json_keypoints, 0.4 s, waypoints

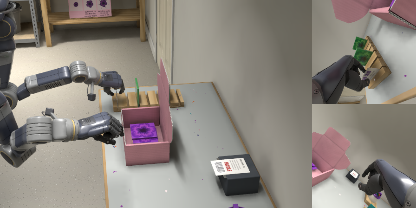R 456 -280 253, 60 16 -79, 76 20 62, 9, tips 15 29 124, 15 63 125, 6 44 75, -10 40 66, -22 39 60. L 482 304 64, 14 53 -84, -99 -1 -17, 10, tips 15 -29 124, 15 -65 125, 6 -44 74, -10 -40 66, -22 -39 59. Base. Camera 426 -1377 1041, 11 84 -53, 99 -13 0
{"right": {"points": [384.7, -299.1, 347.1, 445.1, -283.0, 243.5, 467.3, -277.1, 261.5], "thumb": [14.7, 29.4, 124.5], "index": [15.2, 63.5, 125.0], "middle": [6.1, 43.7, 74.6], "ring": [-9.7, 40.0, 66.3], "little": [-21.7, 39.1, 59.5]}, "left": {"points": [465.1, 241.0, 164.5, 467.4, 304.3, 61.4, 497.0, 304.5, 66.6], "thumb": [14.8, -29.3, 124.3], "index": [15.2, -64.8, 125.5], "middle": [6.2, -43.8, 73.8], "ring": [-9.8, -40.4, 65.7], "little": [-21.5, -38.9, 59.1]}, "base": [0.0, 0.0, 0.000]}

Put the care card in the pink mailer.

{"right": {"points": [385.2, -299.2, 346.7, 445.7, -283.4, 243.2, 467.9, -277.4, 261.3], "thumb": [14.8, 28.8, 124.2], "index": [14.9, 64.2, 125.1], "middle": [6.0, 43.4, 74.2], "ring": [-9.8, 40.2, 66.2], "little": [-21.3, 39.0, 59.8]}, "left": {"points": [465.3, 240.8, 163.9, 471.2, 304.0, 61.4, 493.7, 304.0, 65.2], "thumb": [14.8, -34.3, 124.3], "index": [15.2, -59.8, 125.5], "middle": [6.1, -44.0, 73.6], "ring": [-9.8, -40.4, 65.1], "little": [-21.3, -38.9, 59.2]}, "base": [0.4, -0.3, 0.000]}
